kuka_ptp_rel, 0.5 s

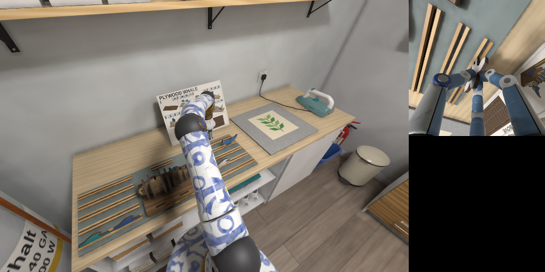R joints 3 60 -44 62 39 71 -43, 608 -245 77, 0 0 -100, 100 -1 0, 0, tips 0 -11 146, 5 5 144, -4 5 145. Torso joints 521. Base. Camera 12 110 731, 64 -36 -68, -50 -87 0

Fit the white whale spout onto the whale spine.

PTP_REL {A1 -4.22, A2 -7.00, A3 0.03, A4 6.85, A5 -3.46, A6 -0.27, A7 -5.90}
GRIP(40.0)
SET_thumb({thumb_x 0.0, thumb_y -0.6, thumb_z 1.2})
